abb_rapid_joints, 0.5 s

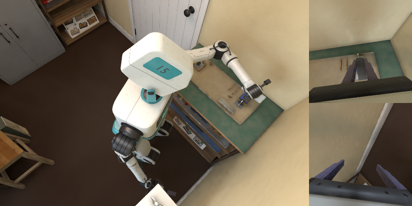R joints -10 0 24 52 -107 27 8, 344 -300 412, 62 14 -77, -78 11 -61, 128. L joints 86 49 -85 89 -125 101 105, 562 414 927, 20 50 -84, 93 -37 0, 30. Torso joints 328. Base. Camera 257 -356 2038, -18 37 -91, 90 44 0
T_ROB_R: MoveAbsJ [-9.7,-0.3,24.1,52.0,-107.0,26.9,7.6], vmax, fine, tool0;
T_ROB_R: g_MoveTo 128.0;
T_ROB_L: MoveAbsJ [85.6,48.9,-85.0,89.2,-124.6,101.3,105.0], vmax, fine, tool0;
T_ROB_L: g_MoveTo 29.6;
Set_torso [327.8];
Set_base [0.0,0.0,0.0];

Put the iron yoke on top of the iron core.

T_ROB_R: MoveAbsJ [-9.7,-0.4,24.1,51.9,-107.1,26.8,7.6], vmax, fine, tool0;
T_ROB_L: MoveAbsJ [81.3,51.4,-86.2,88.9,-127.1,95.7,104.9], vmax, fine, tool0;
T_ROB_L: g_MoveTo 19.7;
Set_base [-0.2,-0.1,0.0];
